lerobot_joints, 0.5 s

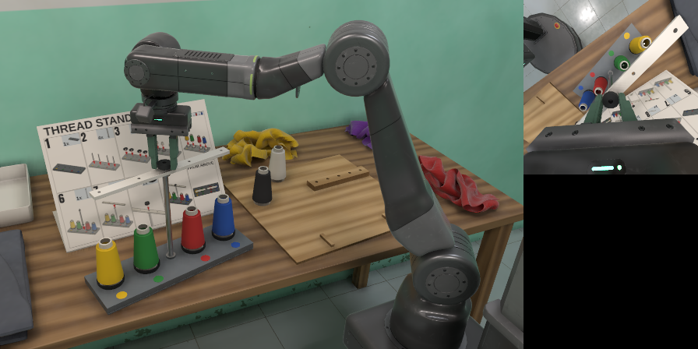R joints -55 35 54 0 90 -97, 438 432 266, 0 0 -100, 46 89 0, 28. Torso joints 357. Base. Camera -489 649 777, 78 -37 -50, -41 -91 3
{"j1.pos": -55.2, "j2.pos": 35.3, "j3.pos": 54.2, "j4.pos": 0.1, "j5.pos": 90.2, "j6.pos": -97.1, "grip.pos": 26, "t1.pos": 356.5, "forward.pos": 0.0, "left.pos": 0.0, "turn_left.pos": 0.0}

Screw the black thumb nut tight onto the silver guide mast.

{"j1.pos": -55.2, "j2.pos": 35.5, "j3.pos": 53.8, "j4.pos": 0.1, "j5.pos": 90.6, "j6.pos": -32.9, "grip.pos": 0, "t1.pos": 356.6, "forward.pos": 0.0, "left.pos": 0.0, "turn_left.pos": 0.0}
